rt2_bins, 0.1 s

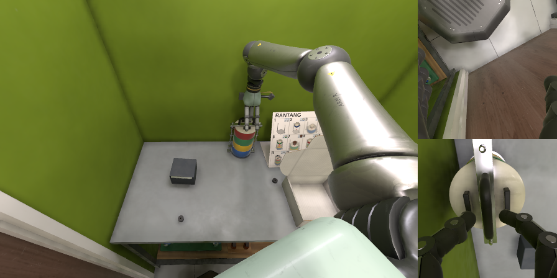R 647 -476 1081, -1 0 -100, -92 40 0, 26, tips 0 -22 145, 23 100 131, 0 21 146, -23 100 132. L 163 196 815, -22 0 -98, -56 82 12, 126, tips 0 76 145, 23 -74 147, 0 -74 147, -23 -74 147. Base. Head -24 46. Camera 127 -35 1602, 63 -28 -72, -41 -91 0

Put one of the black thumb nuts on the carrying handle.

0 127 128 138 128 128 128 203 128 128 128 128 128 128 128 128 128 128 128 128 128 128 128 128 128 128 0 128 128 128 128 128 128 128 128 128 128 128 128 128 128 128 128 128
